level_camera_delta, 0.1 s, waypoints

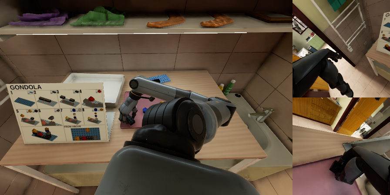R -94 569 404, 0 100 0, -76 0 -65, 27, tips 17 24 123, 25 68 125, 6 68 124, -13 41 66. L -507 246 -32, 0 100 0, 96 0 -27, 96, tips 17 13 122, 29 -106 123, 6 -107 125, -18 -107 121. Base. Head -75 45. Camera 595, 0 70 71, 100 0 0

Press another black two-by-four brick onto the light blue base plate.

R500499500500502501484t502524492i499488496m500490496r500500498 L500500500 B500500500 E501500
